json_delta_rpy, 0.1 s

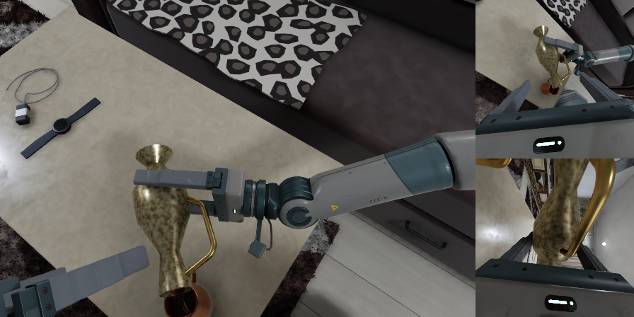R 583 354 670, 25 97 -2, 6 0 100, 100. L 435 393 808, 35 -47 -81, -5 -88 48, 128. Camera 349 226 1206, 45 -6 -89, -17 -99 -2

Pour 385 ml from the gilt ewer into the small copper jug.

{"right": {"position": {"x": -0.2, "y": -0.3, "z": 0.8}, "rotation": {"roll": 0.2, "pitch": -0.2, "yaw": 0.0}, "grip": 0.70}}
